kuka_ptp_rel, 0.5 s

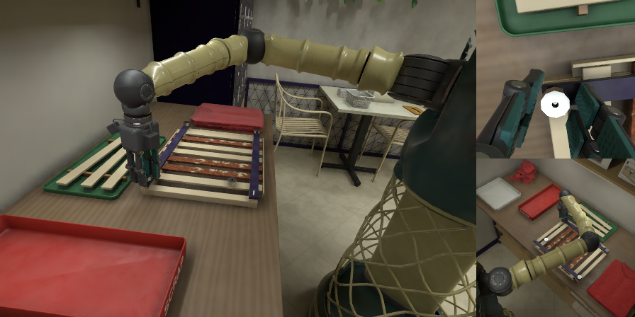R joints 103 71 68 87 95 81 87, 739 -610 66, -1 0 -100, -95 -32 1, 36. Torso joints 634. Base. Camera 971 -38 457, -62 -61 -49, -73 68 8

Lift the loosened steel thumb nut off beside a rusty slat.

PTP_REL {A1 0.27, A2 -0.08, A3 -0.32, A4 0.01, A5 0.06, A6 -0.07, A7 -21.33}
GRIP(20.2)
